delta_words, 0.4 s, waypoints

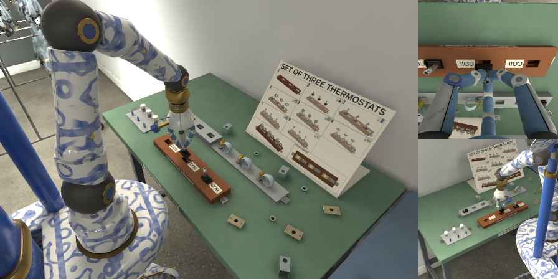R -100 622 707, 0 100 1, -14 -1 99, 5, tips 0 -12 145, 8 5 145, -9 5 145. Base. Camera 1559, -1 65 76, 100 2 0

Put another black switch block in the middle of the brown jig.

R right 1 down 13 away 1 ccw 2 close 5t500505498i494497496m505498498 B500500500
